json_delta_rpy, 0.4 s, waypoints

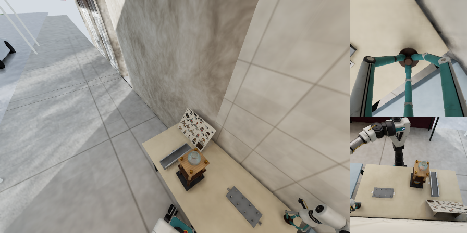R 512 -634 51, 0 0 -100, -9 -100 0, 15, tips 0 -14 198, 12 7 198, -12 6 198. Base. Camera 59 27 1150, 61 36 -71, 50 -87 -1

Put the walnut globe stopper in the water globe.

{"arm": {"position": {"x": -13.4, "y": 127.1, "z": 92.2}, "rotation": {"roll": 0.0, "pitch": 0.1, "yaw": 0.0}, "grip": 0.00, "thumb": {"thumb_x": 0.0, "thumb_y": 8.6, "thumb_z": -2.6}, "index": {"index_x": -10.8, "index_y": -6.0, "index_z": -3.8}, "middle": {"middle_x": 12.0, "middle_y": -7.0, "middle_z": -4.9}}}
